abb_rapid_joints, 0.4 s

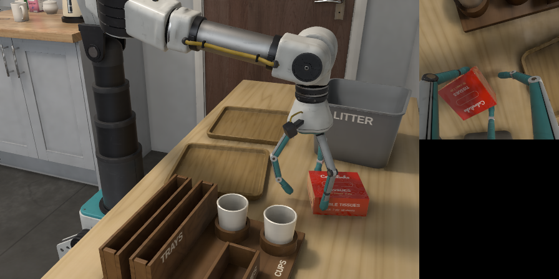R joints 71 35 -74 39 -103 77 49, 700 -352 26, 4 1 -100, -68 73 -2, 90, tips 0 -59 199, 27 16 198, -51 37 199. Torso joints 406. Base. Camera 778 -1090 497, -33 84 -44, 93 36 -1
MoveAbsJ [70.8,35.3,-74.1,38.5,-103.0,77.5,48.9], vmax, fine, tool0;
g_MoveTo 89.5;
Set_thumb [0.0,-59.2,199.1];
Set_index [27.1,15.6,197.8];
Set_middle [-50.9,37.2,199.4];
Set_torso [406.1];
Set_base [0.0,0.0,0.0];

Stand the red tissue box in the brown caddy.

MoveAbsJ [71.8,37.4,-73.6,41.4,-102.6,78.6,51.5], vmax, fine, tool0;
g_MoveTo 75.3;
Set_thumb [0.0,-39.7,198.1];
Set_index [29.1,16.6,197.7];
Set_middle [-33.6,10.9,197.4];
Set_base [0.0,-0.1,0.0];
